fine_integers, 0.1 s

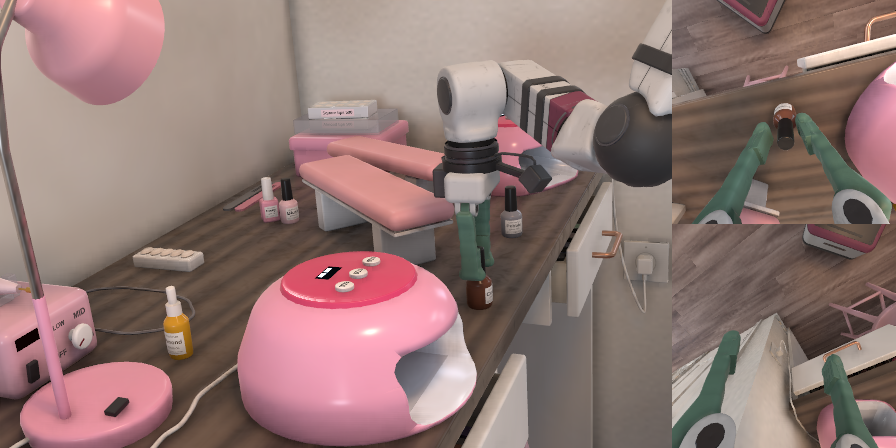R 562 -212 111, 0 0 -100, 0 100 0, 100. L 350 399 58, 0 0 -100, -73 68 0, 30. Camera -502 852 440, 90 -29 -31, -34 -94 -10
56210,-21180,11077,2,-31411,12,10000,34987,39901,5823,-12468,28824,-6,3049

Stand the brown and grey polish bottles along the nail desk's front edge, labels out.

56199,-21168,11088,4,-31415,7,10000,35003,39905,6608,-12462,28824,-5,4952
